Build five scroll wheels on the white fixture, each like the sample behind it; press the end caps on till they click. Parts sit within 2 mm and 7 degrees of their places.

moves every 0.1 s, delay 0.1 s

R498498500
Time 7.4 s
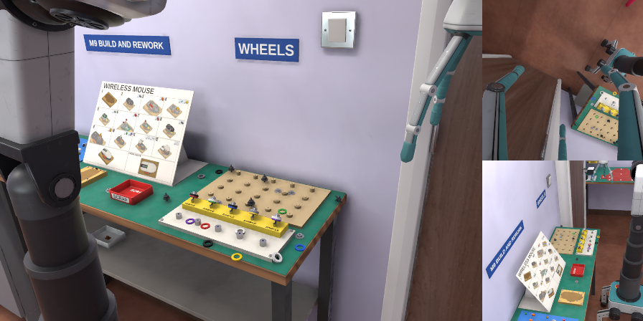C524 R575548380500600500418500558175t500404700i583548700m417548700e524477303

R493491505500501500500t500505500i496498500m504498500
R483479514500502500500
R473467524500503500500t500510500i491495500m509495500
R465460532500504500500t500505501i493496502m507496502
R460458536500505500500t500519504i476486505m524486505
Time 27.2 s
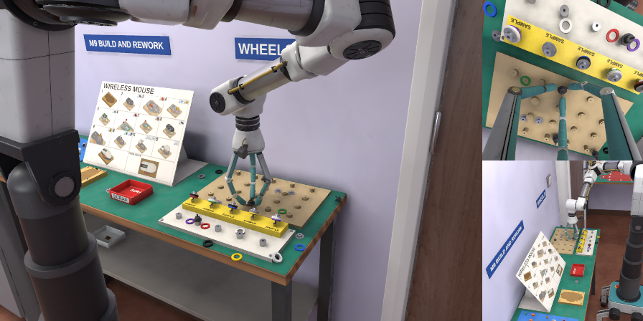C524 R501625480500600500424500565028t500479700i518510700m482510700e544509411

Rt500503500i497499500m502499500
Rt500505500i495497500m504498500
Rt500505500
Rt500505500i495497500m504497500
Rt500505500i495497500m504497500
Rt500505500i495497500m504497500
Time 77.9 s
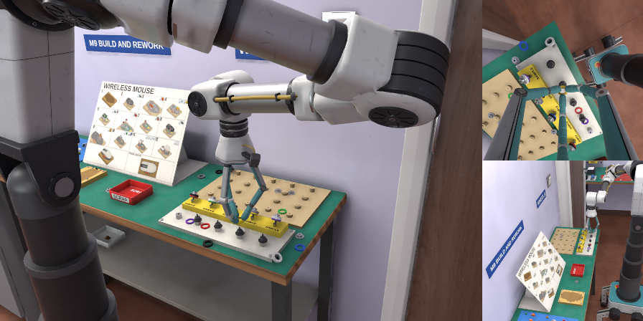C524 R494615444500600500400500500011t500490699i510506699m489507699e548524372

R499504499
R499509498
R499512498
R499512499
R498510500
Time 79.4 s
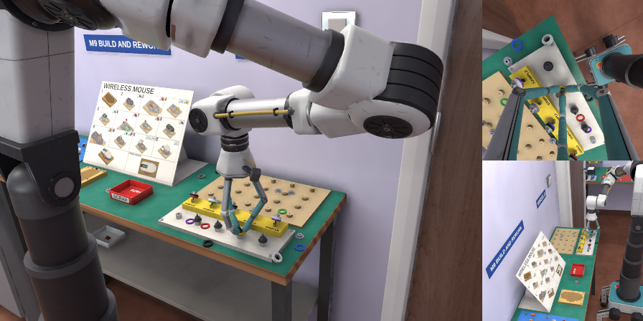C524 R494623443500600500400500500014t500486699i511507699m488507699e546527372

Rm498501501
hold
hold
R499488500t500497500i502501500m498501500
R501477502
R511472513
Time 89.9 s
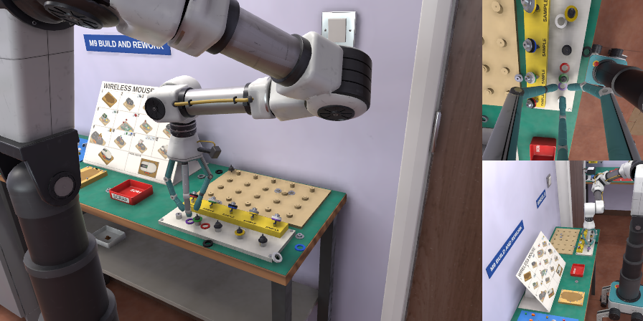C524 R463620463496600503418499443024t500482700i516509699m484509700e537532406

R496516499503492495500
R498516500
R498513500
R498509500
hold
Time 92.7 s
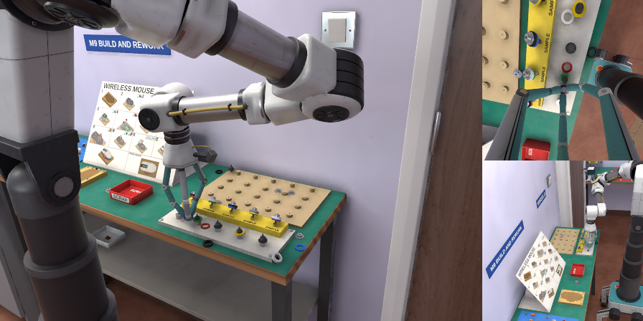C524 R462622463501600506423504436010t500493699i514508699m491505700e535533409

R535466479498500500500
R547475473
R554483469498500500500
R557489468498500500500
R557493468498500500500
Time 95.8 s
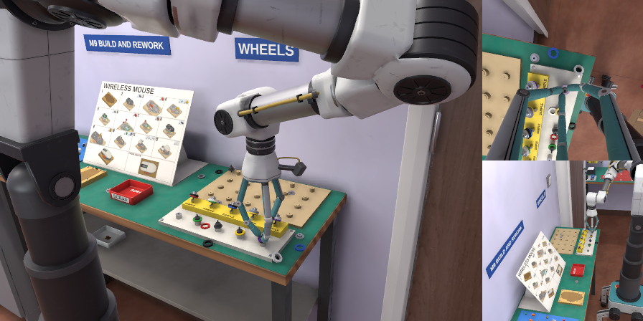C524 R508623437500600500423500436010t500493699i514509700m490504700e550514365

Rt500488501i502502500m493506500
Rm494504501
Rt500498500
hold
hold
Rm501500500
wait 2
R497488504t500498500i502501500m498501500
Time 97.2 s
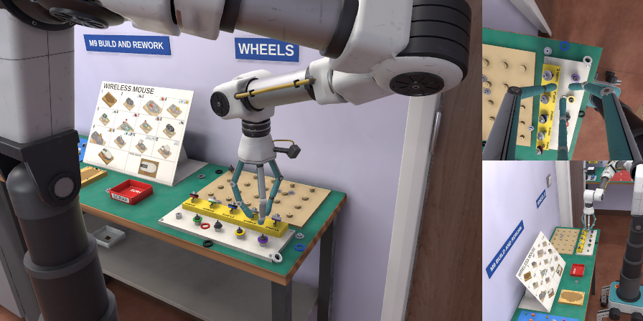C524 R505615447500600503420502440029t500479699i518511699m482511700e551513370

R481489566503507500500
R481491566504507500500
R481493566504507500500e486504552
R481494566504507500500
R481495566504507500500
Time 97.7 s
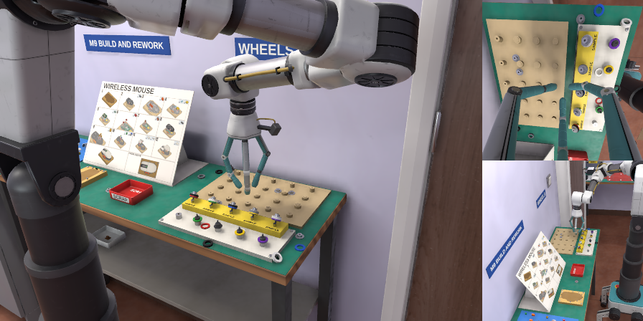C524 R499611476501600507414504449029t500479699i518511699m482511700e547516395

R481497566504506500500
R481498565504506500500
R482499566504506500500
R482500566504507500500
R482502565504507501500
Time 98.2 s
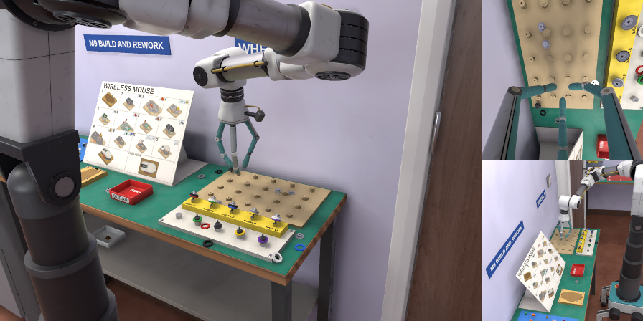C524 R492611506501599512410506457029t500479699i518511699m482511700e537519417

R482505563505507501500
R483508558505506501500
R487512543504505500500
R492514527
R496514513
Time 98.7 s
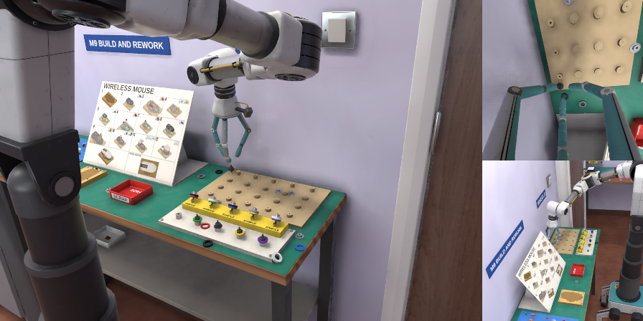C524 R487614531501599517406507466029t500479699i518511699m482511700e522522435

R499510505
R498506501
hold
hold
R499499500
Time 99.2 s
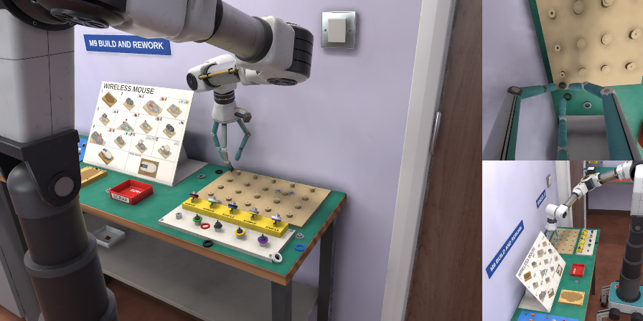C524 R486618533502598518406507467029t500479699i518511699m482511700e519525437

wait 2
R499505500e498500502
R500512501
R500516501
R499516501
R499512501
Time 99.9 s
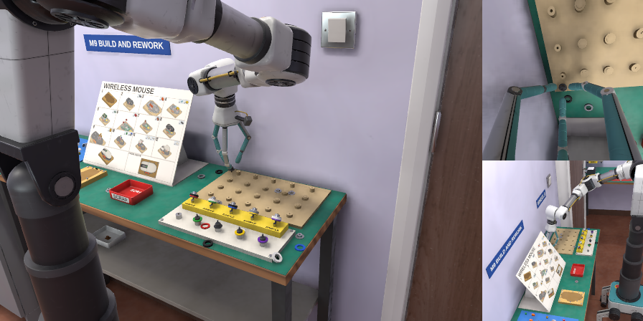C524 R487621533502598518406507467029t500479699i518511699m482511700e518526438

R498508501500500500500
hold
hold
hold
Rt500503500i498498500m503498500
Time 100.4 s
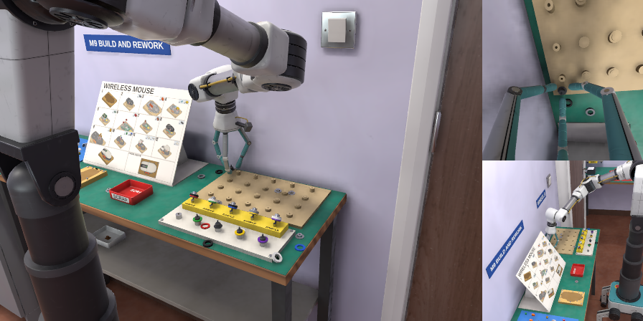C524 R487625534501598517406507467029t500479699i518511699m482511700e516527438

Rt500505500i496497500m505497500
hold
Rt500505500i496498500m505497500
Rt500505500i496498500m505497500
Rt500505500i496498500m505497500
Rt500505500i496498500m505497500
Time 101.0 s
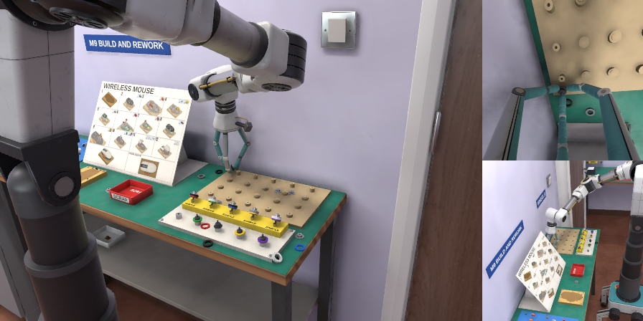C524 R487625534501598517406507467015t500487699i513507699m488507700e516527438

Rt500501500i499500500m502499499
R499500500t500504498i495497498m507495497
Rt500508496i490494495m512492494
Rt500511495i487492494m515490493
Rt500509497i490494496m512492495
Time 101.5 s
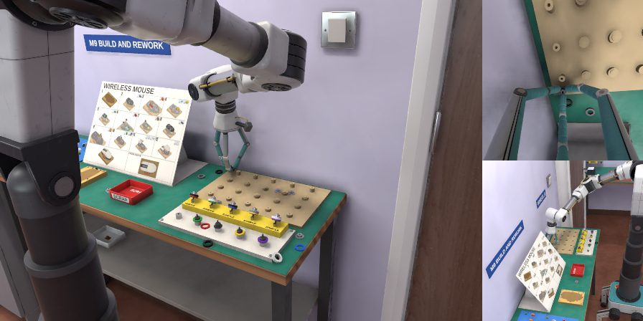C524 R487625534501598517406507467010t500489699i510506699m491506700e516527438

Rt500506498i492495497m509493496
hold
hold
hold
R498488496
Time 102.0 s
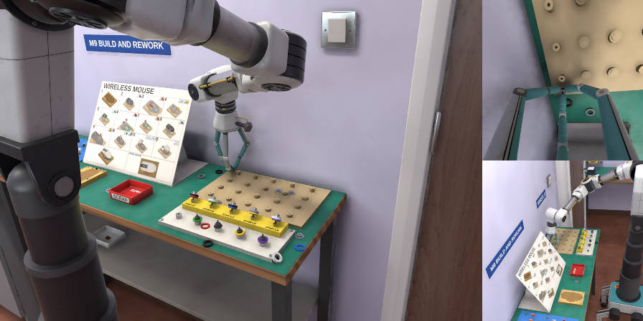C524 R487625534501598517406507467009t500489699i510506699m491506699e516527438

R495478490499500500500
R489470476498500500500
R481470461497500500500
R476474449496500500500e524490482
R473480442495500500500e522493481
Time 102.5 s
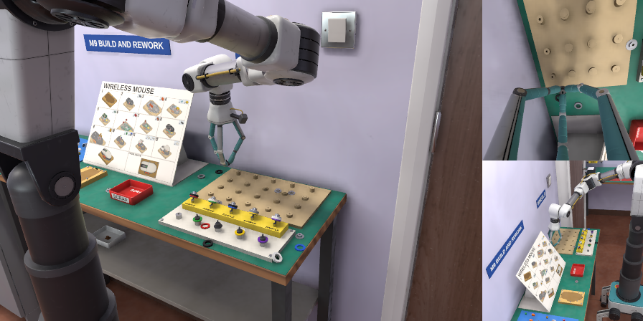C524 R482616525501599515406507467009t500489699i510506699m491506699e521524435

R471485439495500500500t500509497i490495496m511492495e519496481
R470488438494500500500t500510497i488494496m513491495
R470491438494500501500i488493495m513491494
R470494437494500501500
R470497437495500500500
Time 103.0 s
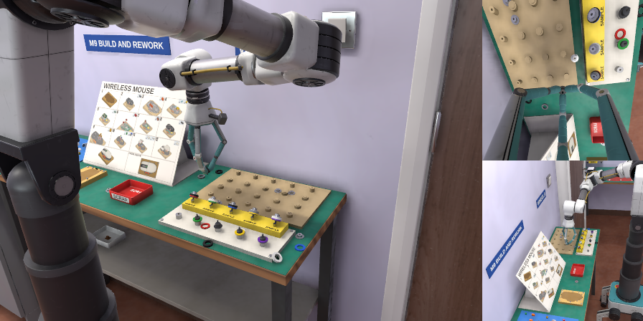C524 R470610499501600509406504467009t500489699i510506699m491506699e529523426

R470498437495500500500t500508497i490494496m511492495
R471501440495500500500t500506498i492496497m509493496
R473505445495500501500
R479510458
R486513473497500500500t500507498
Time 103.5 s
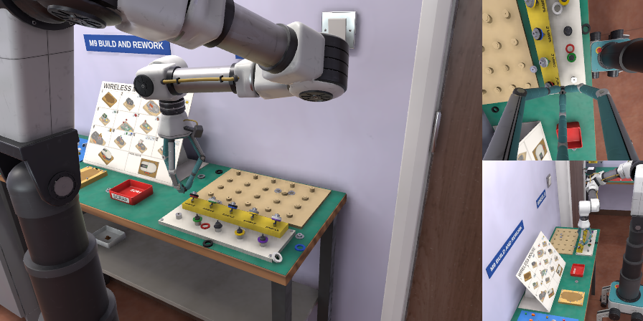C524 R457611473500600502406501467009t500489699i510506699m491505699e531528420

R493513486
R496510494
R498506498499500500500
hold
R499500500500500500500
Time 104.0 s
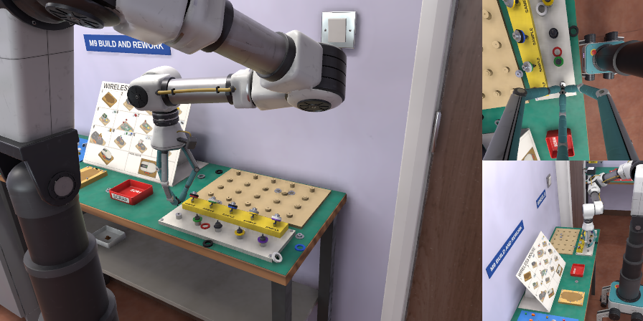C524 R454616468500600500406500467009t500489699i510506699m491505699e530532418

hold
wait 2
R499506500500500502500
R499512500501500504500
R499515500
R499514500
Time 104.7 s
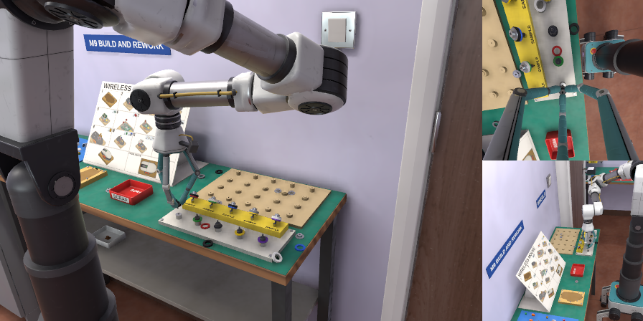C524 R454618468497600501406498467009t500489699i510506699m491505699e530533417

R498511500
R498508500
R498506500
R499505500
R499504500
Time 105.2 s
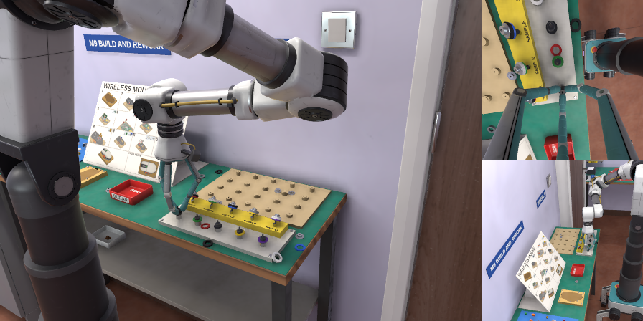C524 R454623468496600501406497467009t500489699i510506699m491505699e530535415

R499503500t500505499i494496498m506494498
R498502500t500502499i498499499m502498499
Rt500499500i501500500m499500500
Rt500499500i501501500m499501500
R499500500t500498500i501501500m498501500
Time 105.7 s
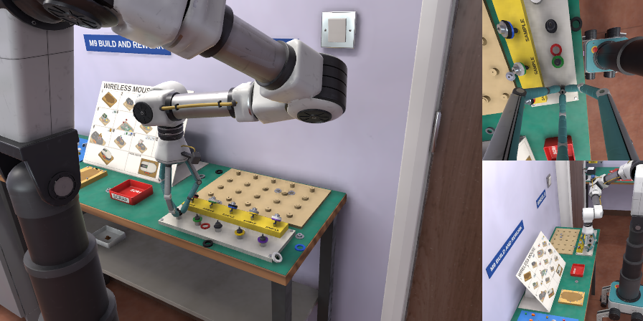C524 R454624468496600501406497466012t500487699i511506699m490506699e530536415

Rt500498500i502502500m498501500
Rt500497500i502502500m498501500
hold
Rm498502500
Ri501500500m498501500
Rt500499500m498501500
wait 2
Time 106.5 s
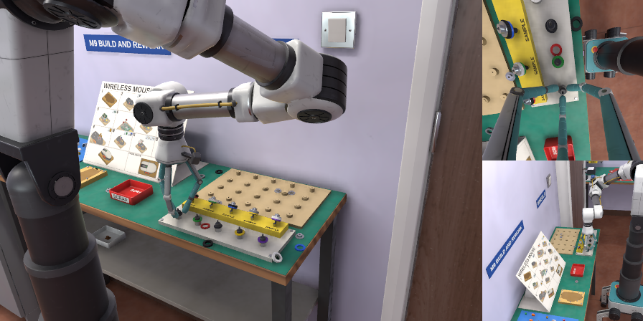C524 R454624468496600501406497467021t500483699i514508699m485508700e530536415

hold
R500490499500502500500t500499501i501501501m499501500e505493501
R502481498499505500500
R506478496499511499500t500499500
R509481494499517498500
R512486492499520498500
R513490491498522498500
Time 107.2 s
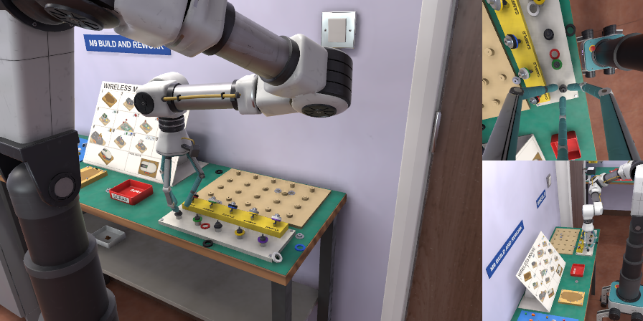C524 R456618467497600501403497477023t500482699i516509700m484509700e532533414

R514492491498522498500
R515494490499522497500
R515495490499522497500
R516496490499522497500
R515498490499522497500
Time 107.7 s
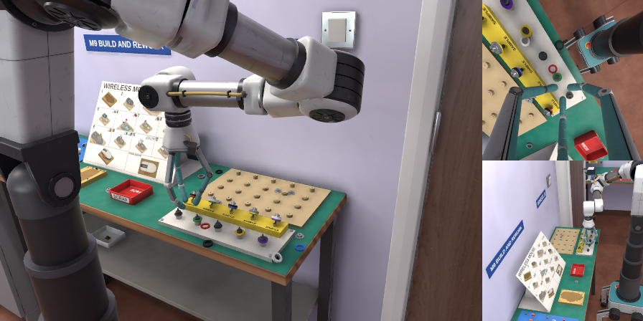C524 R463615463500600499400500510023t500482699i516509700m484509700e535534408

R515499491499522497500
R515501491500522497500
R514503491500521498500
R511508492500517498500
R507511495500511498500
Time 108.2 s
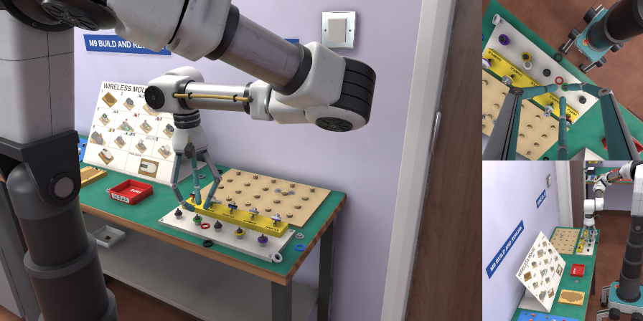C524 R470615458503600498409504541023t500482699i516509700m484509700e537536401

R503512498
R500510499
R499506500500501500500
hold
hold
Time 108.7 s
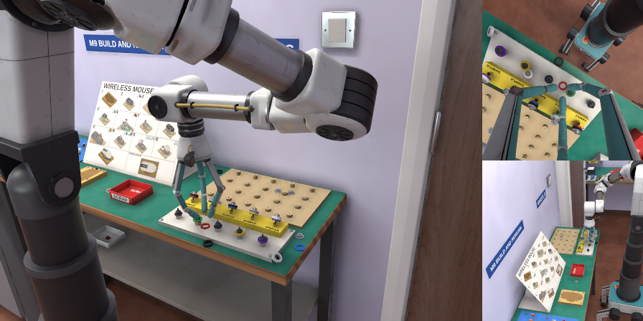C524 R472620457504600497414505550023t500482699i516509700m484509700e536538399

hold
R498505499502504499500
R498511498503508499500
R498515497503508499500
R499515498
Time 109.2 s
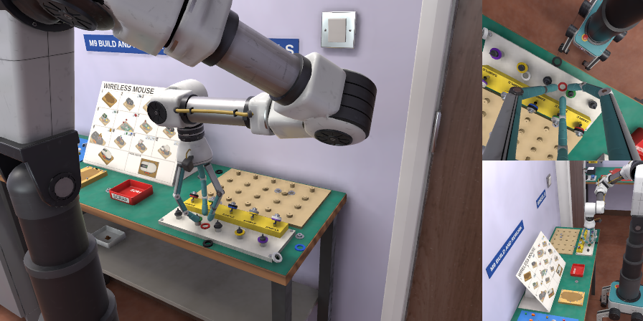C524 R472623457505600499417505555023t500482699i516509700m484509700e536539398

R500513500
R499509500
R499504500
hold
R499501500
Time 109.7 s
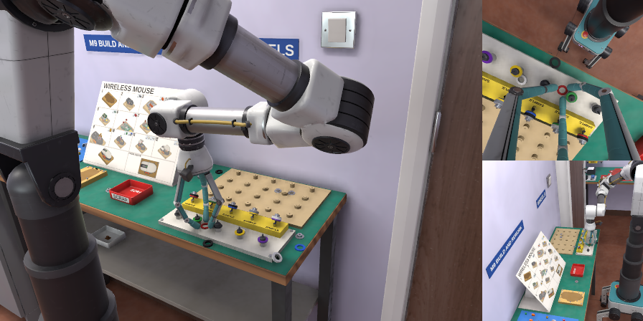C524 R472627457505600500418504558023t500482699i515509700m484509700e535542396

Rt500502500i497499500m503498500
Rt500504500i496498500m504497500
Rt500504500m504497500
Rt500504500i496498500m505497500
Rt500504500i496498500
Rt500504500i501500500m501500500
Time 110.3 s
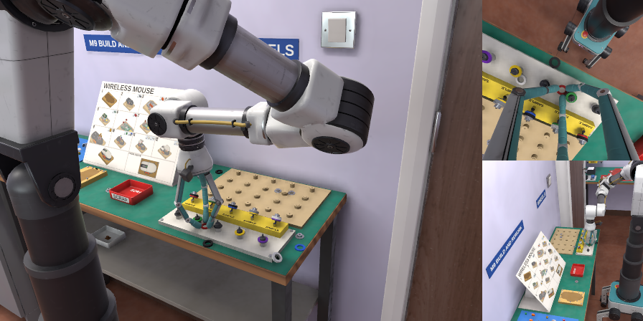C524 R472627457505600500418504557014t500486699i512507699m488507700e535542396

Rt500501500i498499500m503499499
Rt500505498i493496497m508496497
Rt500508496i488493495m512493495
Rt500510496i487493495m514491494
hold
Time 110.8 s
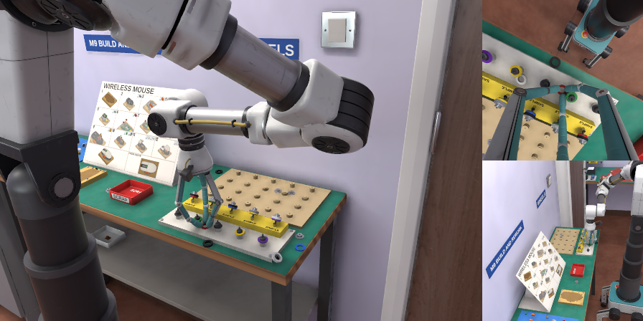C524 R472627457505600500418504558011t500487699i510506699m490506699e535542396

hold
R500500498m514492494
R501499498
R501499497
R501497498
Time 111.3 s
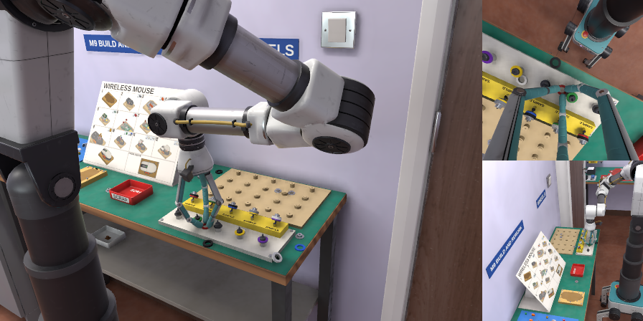C524 R472627456505600500418504558011t500487699i510506699m490505699e535542395

R499487499
R496475501t500507498i491495497m510494496
R485464508500500501500e501488516
R472461516500500502500e494491529
R459468524500500503500m511494496e484497539
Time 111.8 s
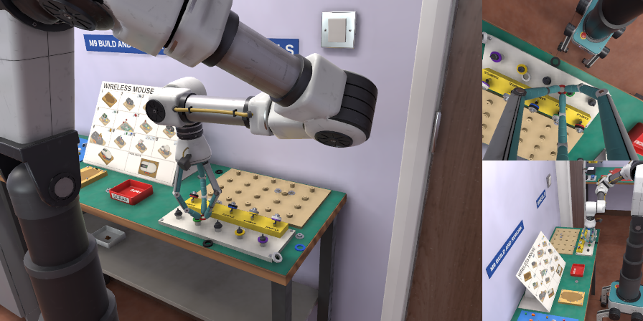C524 R470618457504600500418503558011t500488699i510506699m490505699e536540397

R453479527500500503500t500508498
R460493522500500503500i490494496
R472503516t500508497
R485509507i489494496m512493495
R494509503
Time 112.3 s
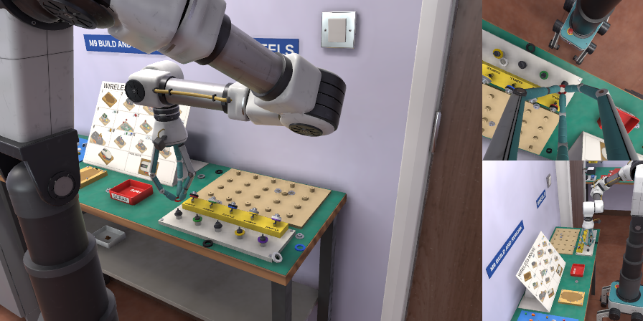C524 R455613467501600500418501558011t500488699i510506699m490506699e528541412

R497506500t500508497
Rt500509497i489493495m513493495
Ri488493495m513492495
hold
hold
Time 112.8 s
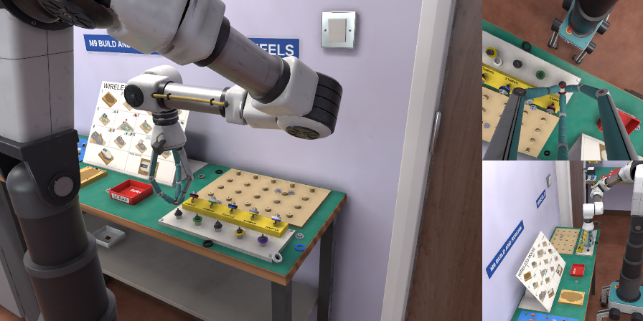C524 R454615468500600500418500558011t500488699i510506699m490506699e527542413

R499504500t500510497i487492495m514492494
R498509500
R498512500
R498512500
R499510500
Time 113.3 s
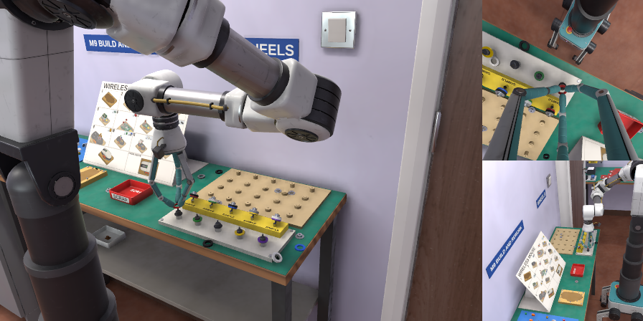C524 R454618468500600500418500558010t500488699i510506699m490506699e526543412

R499508500
R499506500
R499506500
R498505500
R498504500
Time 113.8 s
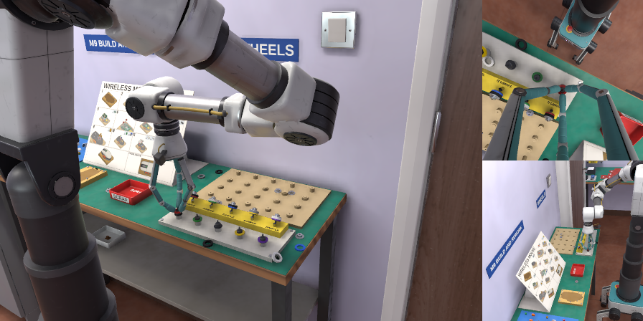C524 R454622468500600500418500558010t500488699i510506699m490506699e525545411

Rt500506498i491495496m510494496
Rt500499500i499499499m501499499
Rt500495501i505503500m495503500
Rt500494501i506503501m494504500
hold
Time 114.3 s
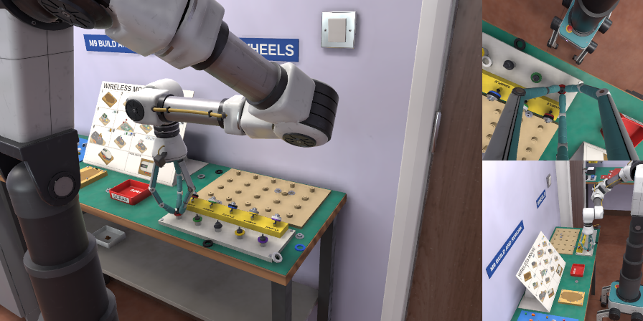C524 R454623468500600500418500558015t500485699i512507699m488507699e525545411

Rm498501500
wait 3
R504489498t500498500i502501500m498501500
R510480495
R526477489
R541481482
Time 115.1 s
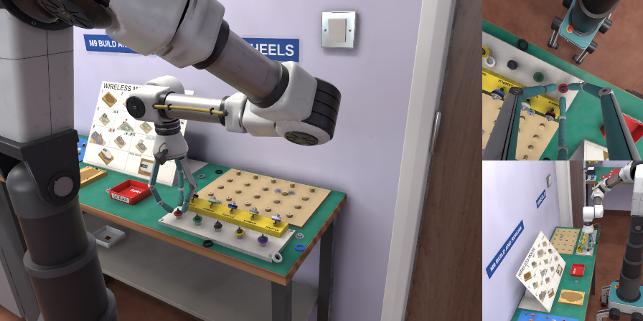C524 R455620468500600501418500558026t500480700i517509700m483510699e527544411

R553486477
R558490475
R559493474
R560495475e530470446
R560497475
